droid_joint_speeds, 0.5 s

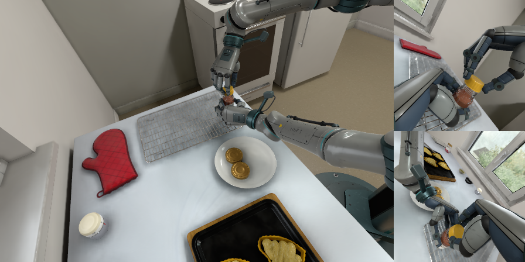R joints 95 0 79 33 -29 -74 -32, 667 79 918, 0 0 -100, 22 98 0, 29, tips 16 22 122, 20 65 123, 3 68 123, -12 61 120, -28 62 108. L joints 90 42 54 93 -49 42 24, 679 74 854, 48 -83 -28, -87 -48 -6, 34, tips 14 -19 122, 21 -67 123, 4 -68 123, -13 -69 120, -28 -64 108. Torso joints 744. Camera 502 616 1352, 35 -56 -75, -92 -37 -15

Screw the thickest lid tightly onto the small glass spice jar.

[0.01, -0.01, 0.00, -0.01, 0.01, -0.01, 0.00, 0.85, 0.002, 0.011, -0.007, 0.001, -0.006, -0.002, 0.002, -0.003, -0.001, 0.000, 0.000, 0.000, 0.000, 0.000, 0.000, -0.01, 0.00, 0.00, -0.01, -0.01, 0.00, 0.01, 0.79, 0.003, 0.000, 0.000, 0.000, 0.000, 0.000, 0.000, 0.000, 0.000, -0.001, 0.002, -0.002, 0.000, 0.000, 0.000, 0.000]
